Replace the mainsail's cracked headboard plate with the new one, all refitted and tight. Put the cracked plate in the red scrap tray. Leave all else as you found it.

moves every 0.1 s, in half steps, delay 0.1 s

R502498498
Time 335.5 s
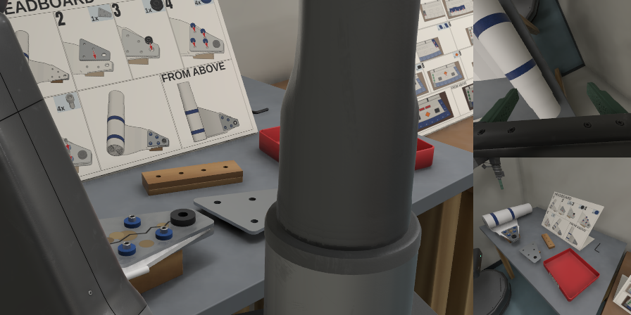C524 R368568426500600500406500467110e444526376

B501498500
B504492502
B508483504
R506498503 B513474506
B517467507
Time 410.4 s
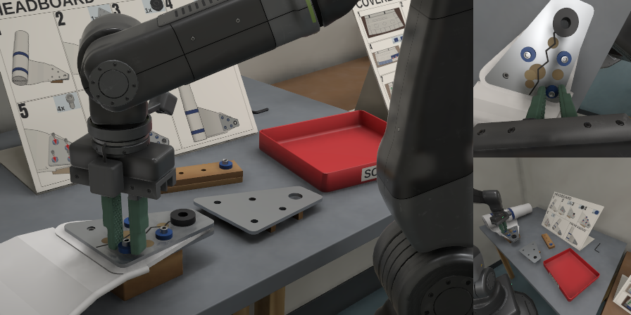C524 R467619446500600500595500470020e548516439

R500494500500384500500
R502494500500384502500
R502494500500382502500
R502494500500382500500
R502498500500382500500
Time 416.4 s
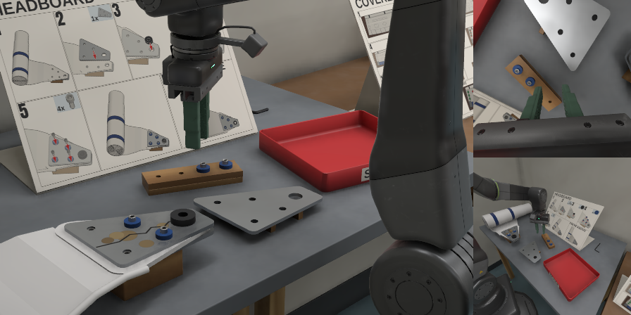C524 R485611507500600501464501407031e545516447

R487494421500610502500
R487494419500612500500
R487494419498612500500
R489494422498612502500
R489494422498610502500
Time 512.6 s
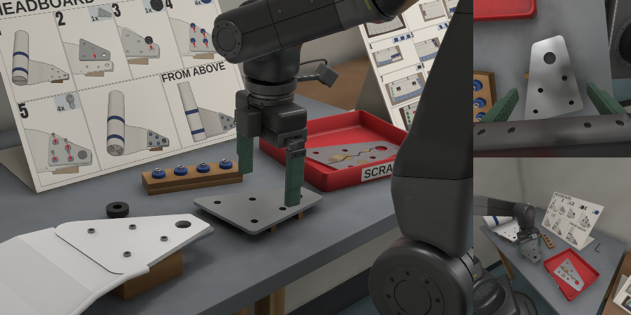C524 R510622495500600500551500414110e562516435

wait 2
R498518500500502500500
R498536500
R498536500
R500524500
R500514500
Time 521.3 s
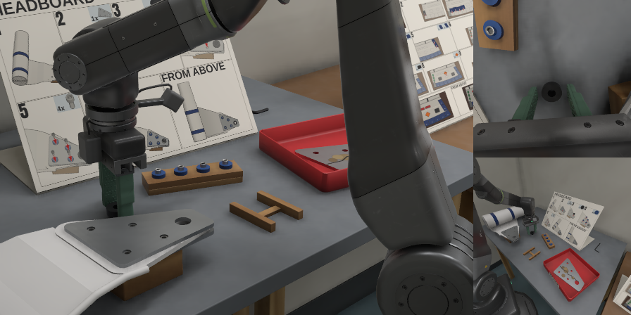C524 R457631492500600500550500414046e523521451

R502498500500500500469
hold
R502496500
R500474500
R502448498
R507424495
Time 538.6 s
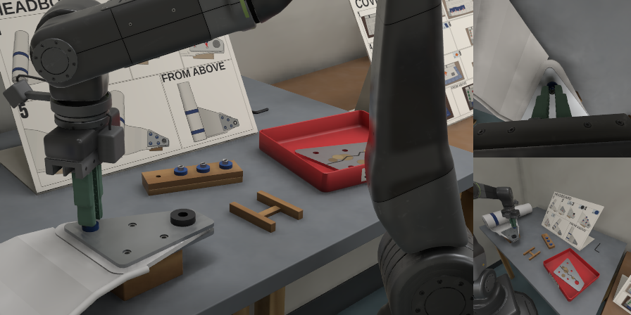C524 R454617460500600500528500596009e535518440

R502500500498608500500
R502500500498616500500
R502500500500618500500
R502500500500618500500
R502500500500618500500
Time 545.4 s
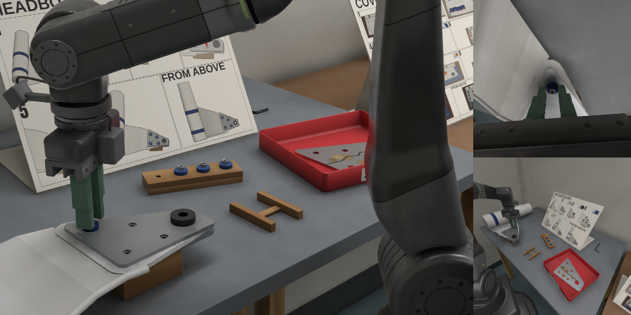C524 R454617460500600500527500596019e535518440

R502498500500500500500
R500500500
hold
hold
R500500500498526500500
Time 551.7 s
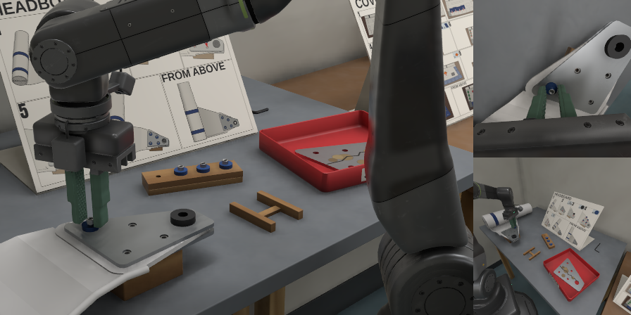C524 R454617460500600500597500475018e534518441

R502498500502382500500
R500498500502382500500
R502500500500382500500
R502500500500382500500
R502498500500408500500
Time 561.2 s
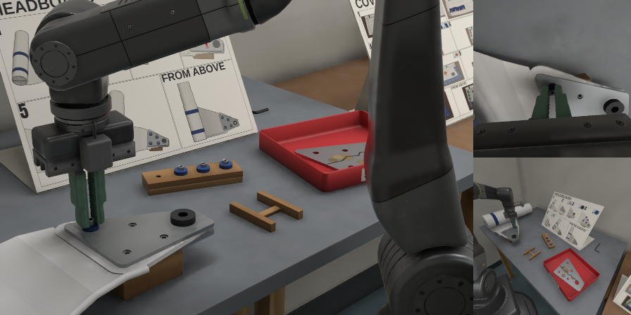C524 R454618460500600500589500545009e534518440

R500498498500618502500
R500498498498618500500
R500498500498618500500
R500498500500618500500
R500498500500618500500
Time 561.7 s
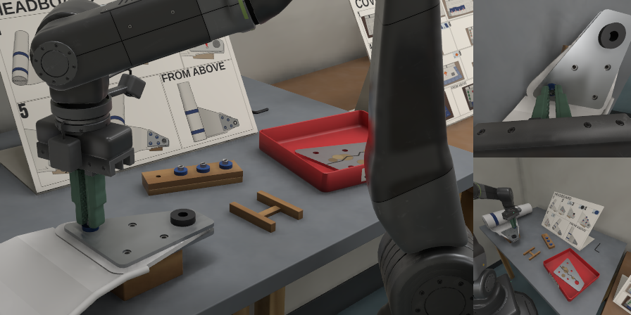C524 R454618460500600500580500440009e534518440

R500498500500618502500
R500498500500618502500
R500498500500618502500
R500498500500618500500
R500498500500618500500
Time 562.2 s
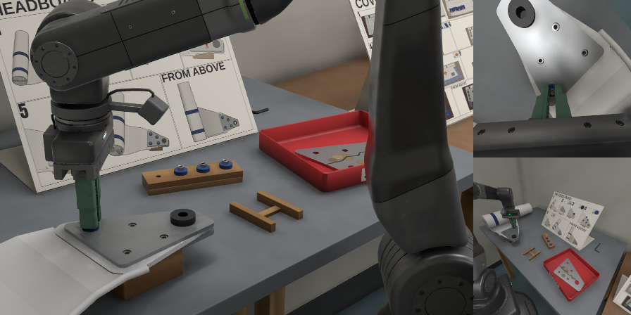C524 R454618460500600500482500402009e534518440

R500498500500620502500
R500498500500620502500
R500498500500618502500
R500498500500618502500
R500498500500618502500
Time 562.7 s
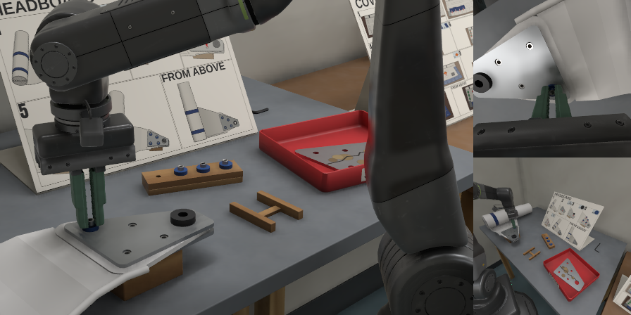C524 R454618460500600500404500473009e534518440

R500498500500618500500
R502498500500618500500
R502498500500618502500
R502498500500618502500
R502498500500610502500
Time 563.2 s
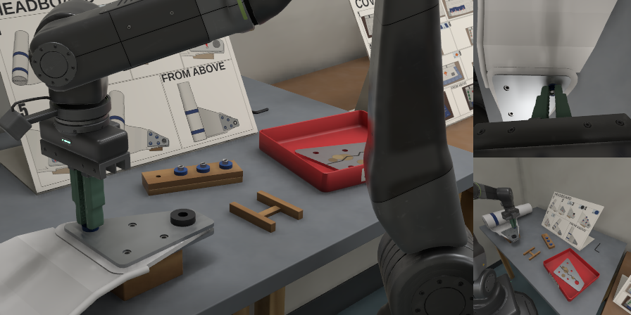C524 R454618460500600500433500574009e534518440

R502498500500570500500
hold
R502498500500504500500
hold
hold
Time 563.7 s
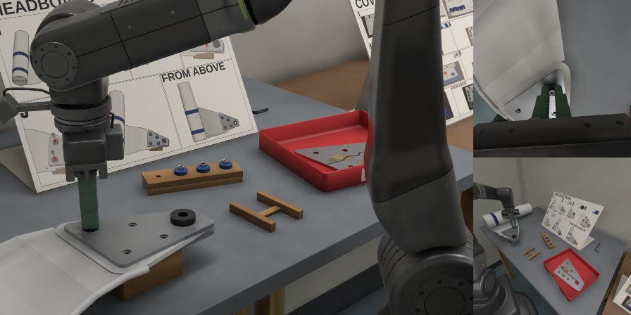C524 R454618460500600500480500598009e534518440

R502498500500500500521
hold
hold
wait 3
R502496502500498500500
R505480507500490500500
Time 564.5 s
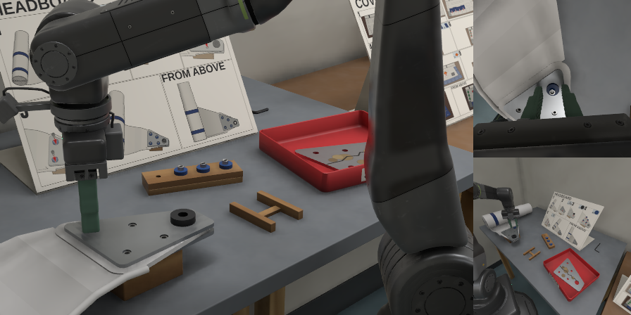C524 R454618460500600500480500598030e534518440

R508466515500476500500
R517470535500444500500
R524482556500414500500
R531490567500398500500
R530494569500392500500
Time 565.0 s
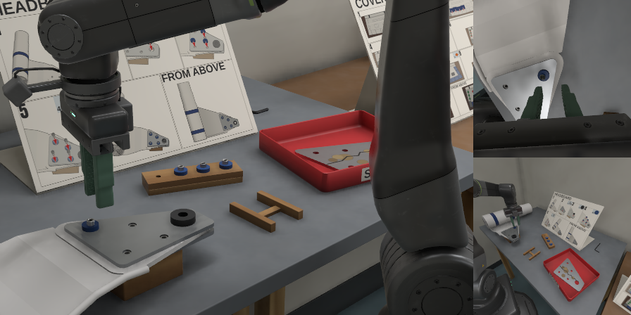C524 R457612467500600500443500582030e538517442

R530496569500392500500
R530498569500392500500
R531498567502390500500
R531498567502390500500
R530498569502390500500
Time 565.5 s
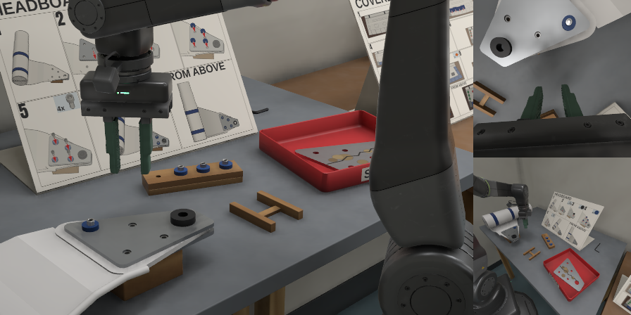C524 R465611486499600500400499496030e540517445

R530498569502392498500
R531498567502392498500
R531498567500390500500
R530500569500390500500
R531504567502392500500
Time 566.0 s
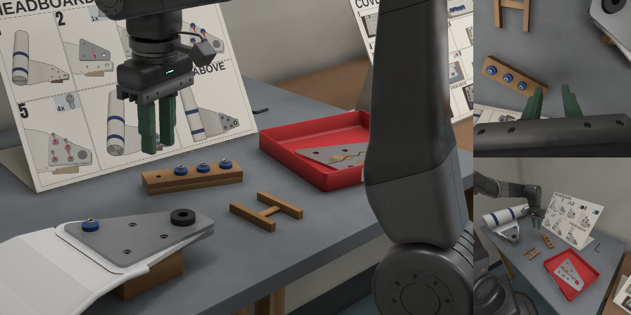C524 R472611505499600499452499412030e538517450

R529516563502398500500
R524532556502412498500
R515542535502446498500
R506542511502480500500
R502526498
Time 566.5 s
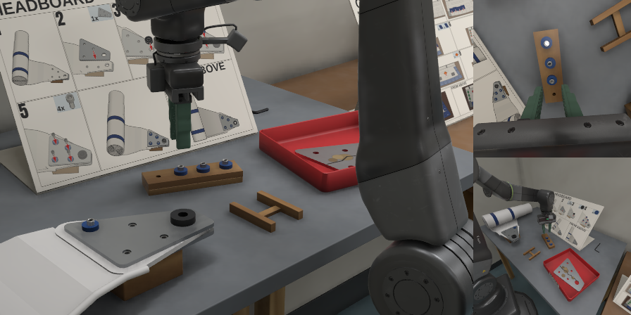C524 R478617520500600499531499405030e534519457

hold
hold
hold
hold
R498518498
R496534497
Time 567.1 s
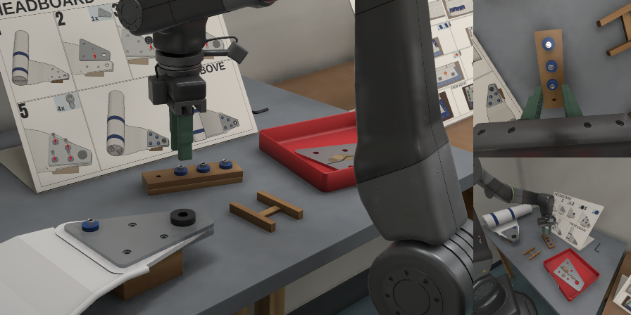C524 R478621520500600500532500405030e533519458

R498536498498500500500
R500524498
R502512498500500500500
R502504498
hold
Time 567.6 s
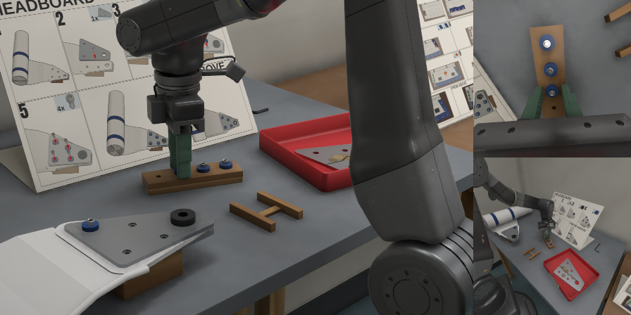C524 R478628520500600499532499405030e529521460

hold
R500498500500500500485
hold
hold
R502498498
hold
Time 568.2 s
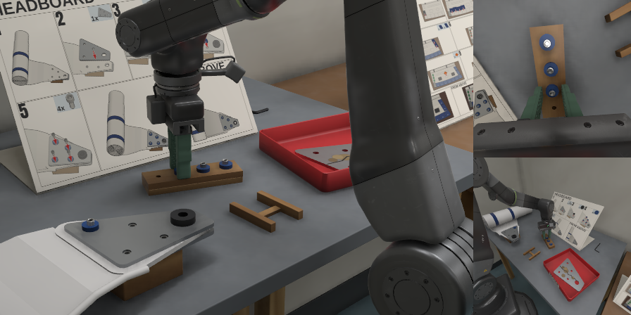C524 R478628520500600499532499405030e529521460

hold
R502496500
R502476500500500500493
R501452496500496500504
R501432482500482500500
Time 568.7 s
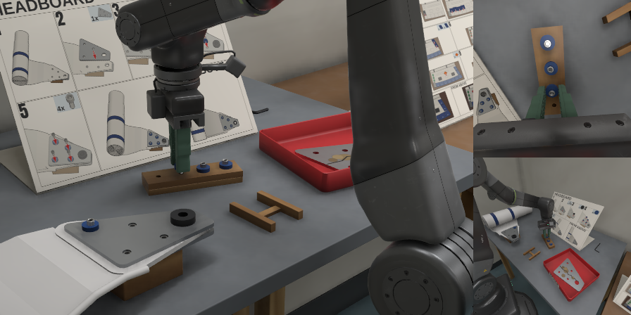C524 R478624520500600499533499405020e530520460

R501422464500460500500
R501438439500430500500
R500464417500408500500
R499482409500398500500
R499488409500396500500
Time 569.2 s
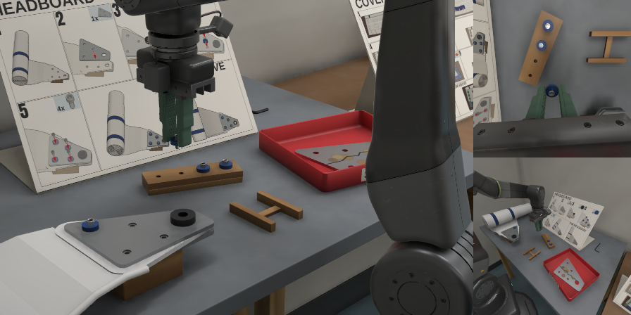C524 R478610505500600500580500440020e541517449

R497492409500394500500
R497494409498394500500
R499492409498396500500
R499492409498396502500
R499492409498394502500
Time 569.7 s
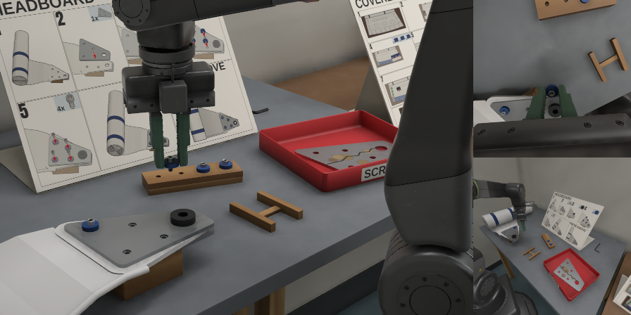C524 R477608480500600501594499534020e553515441

R499494411498396500500
R498498413498400500500
R497504421498410500500
R498516447498438500500
R500526474498468500500
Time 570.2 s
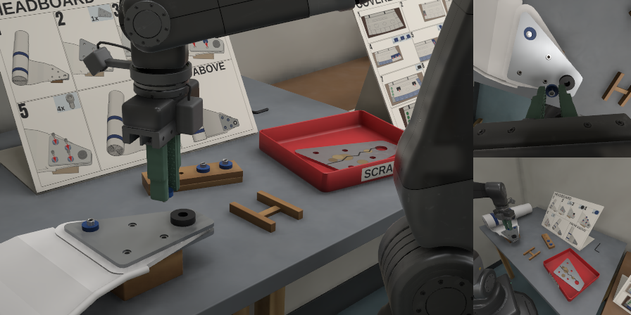C524 R477607457500600501532499595020e562515439

R499520492498488502500
hold
R500500500500500500500
hold
R500502500
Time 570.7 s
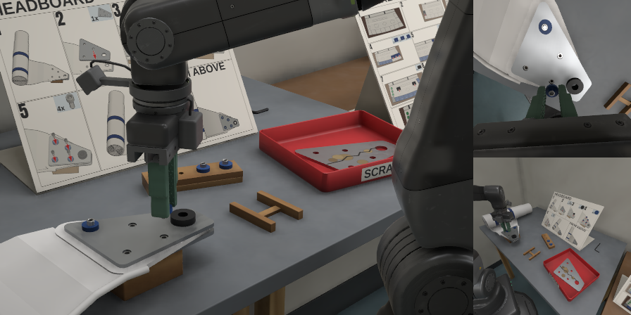C524 R477611455500600500523500597020e561515440

R500516500
R500530500
R500532500
R502524502
R502518502
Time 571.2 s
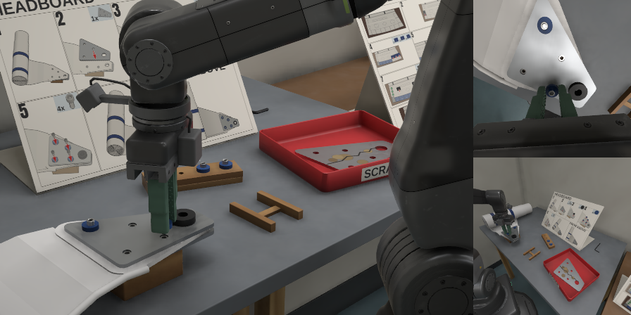C524 R477617455500600500523500597020e558515440

R502514500
R500508500
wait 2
R502500500
R502500500500500500510
R502500500500500500507
hold
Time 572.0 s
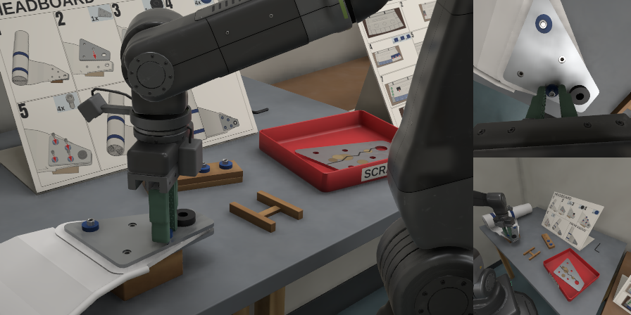C524 R477619455500600500523500597020e556515440

hold
hold
hold
R500498500
R500492500
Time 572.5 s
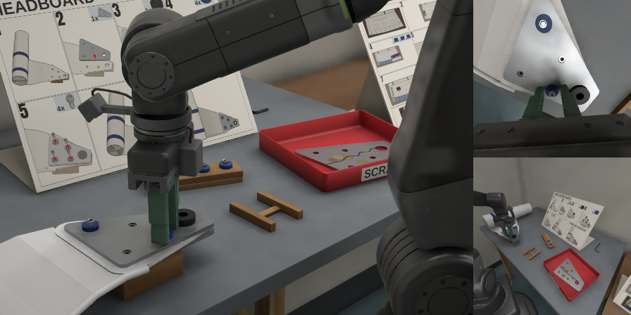C524 R477619455500600500523500597027e556515440

R500486502
R500488502
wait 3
R502500500500500500473
hold
hold
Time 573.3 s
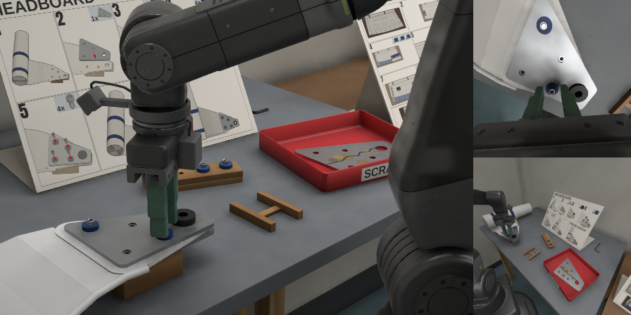C524 R477617455500600500523500597027e557515440

hold
hold
hold
R500500500500526500500
R500500500500574500500
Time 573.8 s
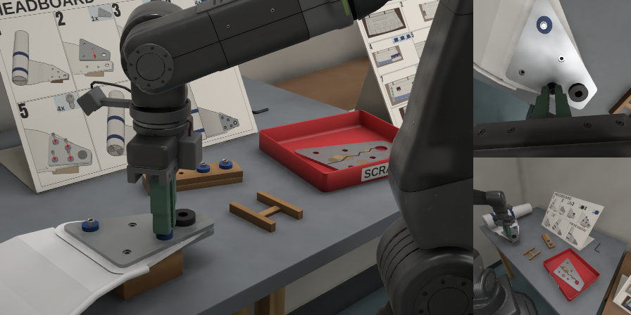C524 R477617455500600500523500597009e557515440

R500500500500608500500
R500500502500618500500
R500500502500618500500
R500500502500618500500
R502500502500618500500
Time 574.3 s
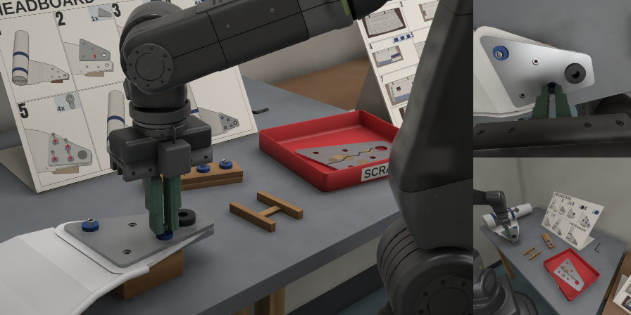C524 R477617455500600500591500541009e557515440

R502500502500618500500
R502500502500618500500
R502500502500620500500
R502500502500620500500
R504500503500618500500
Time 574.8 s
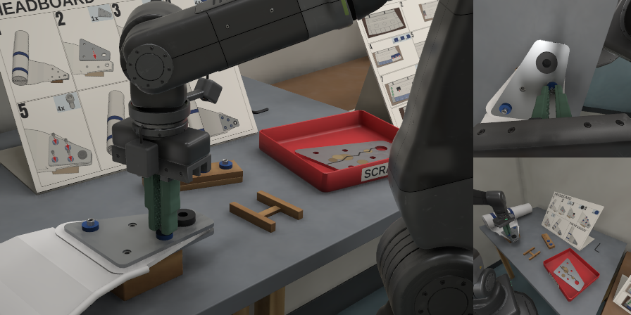C524 R477617455500600500577500436009e557515440

R504500501500618500500
R504500501500618500500
R504500501498618498500
R504500501498618498500
R504500501500620500500
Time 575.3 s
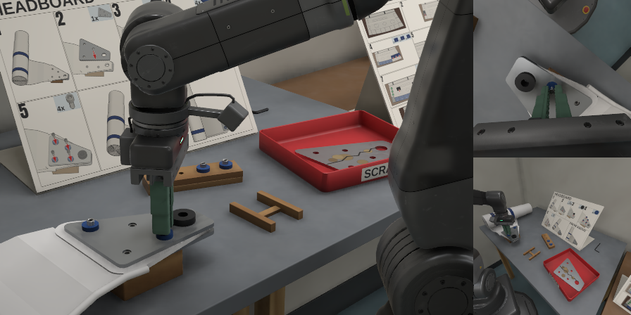C524 R477617455500600500477500403009e557515440

R504500499500620500500
R504500499498618500500
R502500498498618500500
R502500498498618500500
R502500498500618500500
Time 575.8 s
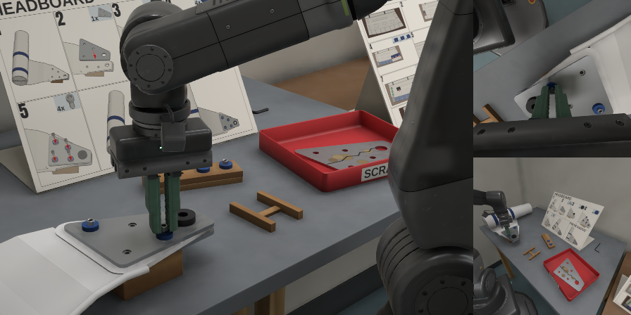C524 R477617455500600500402500478009e557515440

R502500498500620500500
R502500498498620500500
R500500498498618502500
R500500498500618502500
R500500500500592500500
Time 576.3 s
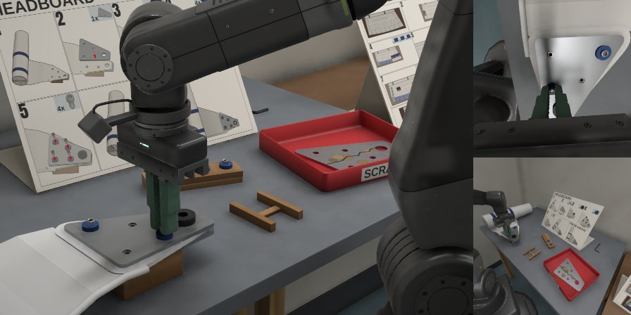C524 R477617455500600500438500578009e557515440

R500500500500544500500
R500500500500512500500
hold
hold
R500500500500500500510
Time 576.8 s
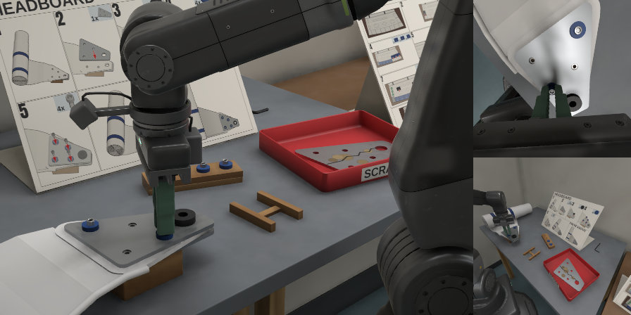C524 R477617455500600500476500597009e557515440

R500500500500500500509
hold
hold
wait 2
R502500500500472500500
R502500500500426500500
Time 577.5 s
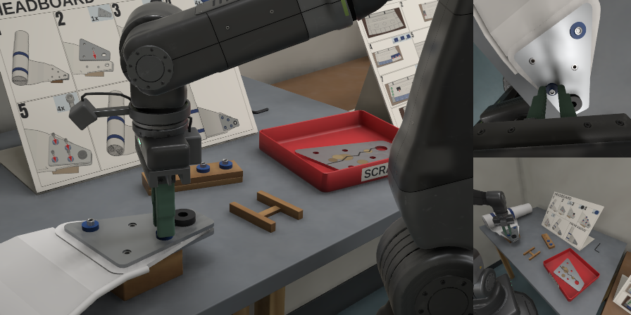C524 R477617455500600500475500597018e557515440

R500498500500394500500
R500498500500382500500
R500500500500380500500
R502500502500382500500
R502500502500382500500
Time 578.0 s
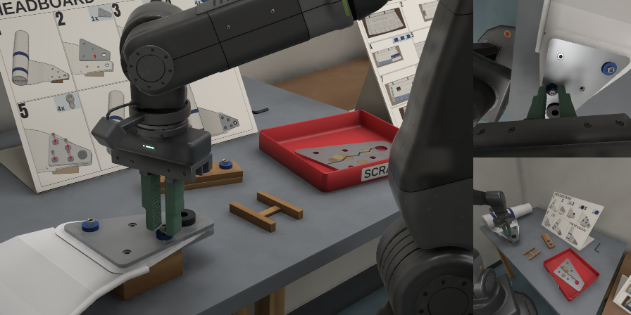C524 R477617455500600500408500539018e557515440

R502500500500382500500
R500500500500380500500
R500500500500380500500
R500500500500382500500
R502498500500382500500
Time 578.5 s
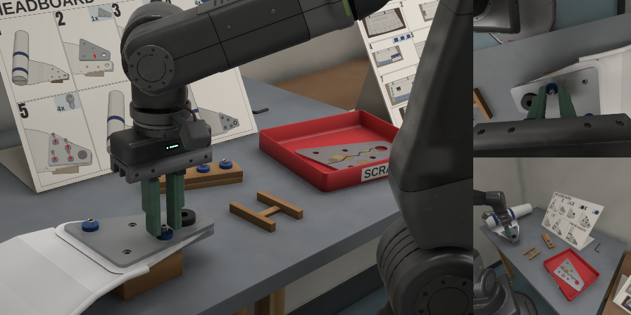C524 R477617455499600500425500434018e557515440

R502498502500382500500
R500500502500382500500
R500500500502380500500
R500500500502380500500
R502500500500382500500
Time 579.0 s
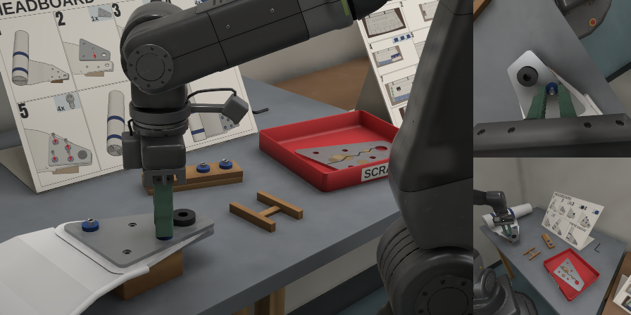C524 R477617455500600500526500403018e557515440

R502500500500382500500
R500498500500382500500
R500498500500382500500
R500500502502382500500
R502500502502380500500
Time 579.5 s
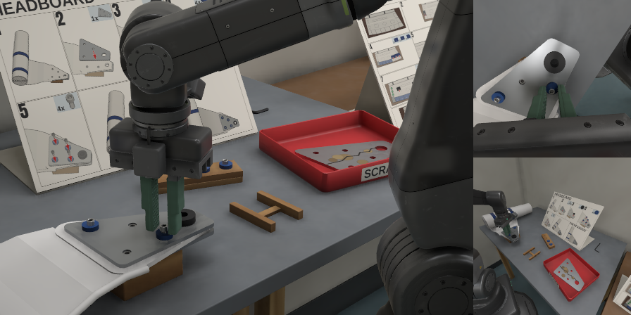C524 R477617455500600500598500480018e557515440

R502500500500380500500
R502500500500382500500
R500500500500382500500
R500500500500382500500
R500500502500408500500
